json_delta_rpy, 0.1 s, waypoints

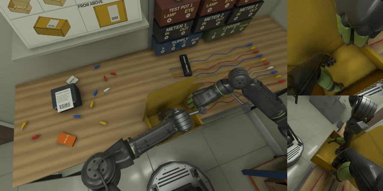R 455 -142 884, 6 2 -100, -3 100 2, 13, tips 15 31 125, 21 57 124, 4 61 125, -12 62 121, -27 65 110. L 434 -10 831, -32 -2 -95, -95 -3 32, 71, tips 14 -4 125, 21 -91 126, 4 -89 125, -12 -90 121, -27 -91 109. Base. Camera 309 168 1539, 41 -13 -90, -34 -94 -1

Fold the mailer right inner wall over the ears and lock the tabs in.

{"right": {"position": {"x": -1.6, "y": -3.4, "z": -20.7}, "rotation": {"roll": -1.7, "pitch": 0.2, "yaw": 0.1}, "grip": 0.24, "thumb": {"thumb_x": 0.0, "thumb_y": -0.2, "thumb_z": 0.0}, "index": {"index_x": 1.0, "index_y": 16.0, "index_z": 4.0}, "middle": {"middle_x": -0.1, "middle_y": 4.3, "middle_z": 2.0}, "ring": {"ring_x": 0.0, "ring_y": 0.1, "ring_z": 0.0}, "little": {"little_x": 0.0, "little_y": 0.1, "little_z": 0.0}}, "left": {"position": {"x": -1.4, "y": 1.4, "z": -6.6}, "rotation": {"roll": 0.3, "pitch": 2.1, "yaw": 0.1}, "grip": 0.76, "thumb": {"thumb_x": -0.1, "thumb_y": 0.2, "thumb_z": -0.1}, "index": {"index_x": 0.0, "index_y": -4.0, "index_z": 0.0}, "middle": {"middle_x": 0.0, "middle_y": 0.2, "middle_z": 0.0}, "ring": {"ring_x": 0.0, "ring_y": -0.2, "ring_z": 0.0}, "little": {"little_x": -0.2, "little_y": -1.2, "little_z": -0.1}}, "base": {"forward": -0.1, "left": -0.1, "turn_left": 0.0}}
